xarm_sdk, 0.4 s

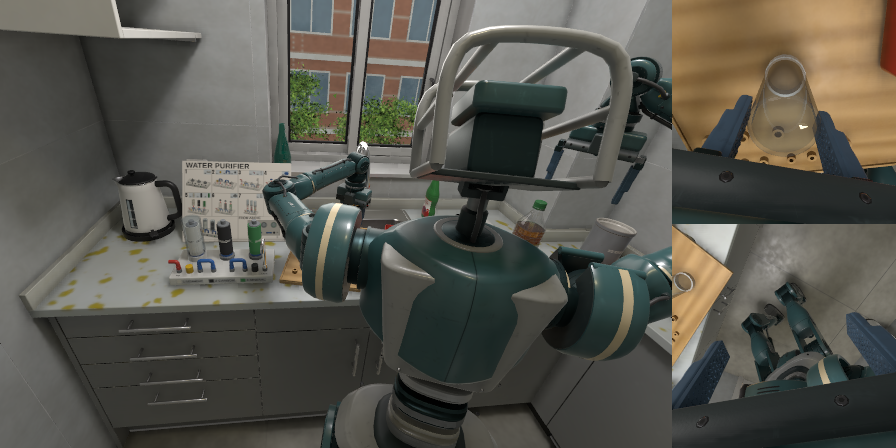R 281 -249 459, 0 0 -100, -48 -88 0, 110. L 545 259 145, 0 1 -100, -24 -97 -1, 58. Base. Camera -428 116 686, 85 17 -50, 24 -97 7
right.set_servo_cartesian([280.9, -248.9, 459.5, -179.7, -0.1, -28.6])
right.set_gripper_position(850)
left.set_servo_cartesian([545.0, 259.3, 144.7, -179.4, 0.1, -13.7])
left.set_gripper_position(448)
base.move(0.0, 0.0, 0.0)

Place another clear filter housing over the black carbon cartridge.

left.set_servo_cartesian([543.3, 276.3, 175.5, -179.6, 0.0, -10.4])
left.set_gripper_position(362)
